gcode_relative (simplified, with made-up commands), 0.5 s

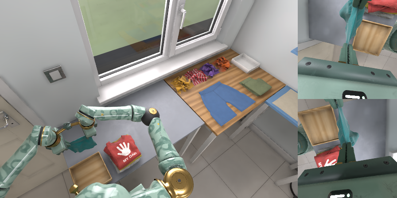R 536 -38 251, 14 19 -97, 99 -1 14, 2. L 538 67 248, 14 -19 -97, -99 1 -15, 2. Base. Camera 68 -67 1049, 48 -38 -79, -56 -83 5

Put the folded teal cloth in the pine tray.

T1 G91 G1 X3.6 Y14.4 Z-20.4 A-1.4 B-2.5 C0.1 S0.0
T2 G91 G1 X2.5 Y14.1 Z-23.5 A-0.7 B-2.5 C0.1 S0.0
